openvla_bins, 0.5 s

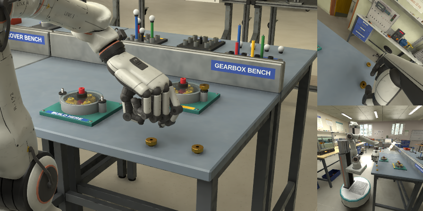R -18 52 1194, 4 93 36, 90 12 -41, 20, tips 24 37 155, 24 96 156, 9 62 105, -14 57 94, -31 55 85. Base. Camera 536, 0 -93 -36

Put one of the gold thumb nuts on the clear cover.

128 146 136 127 127 127 38 128 128 128 128 128 128 128 128 128 128 128 128 128 128 128 128 128 128
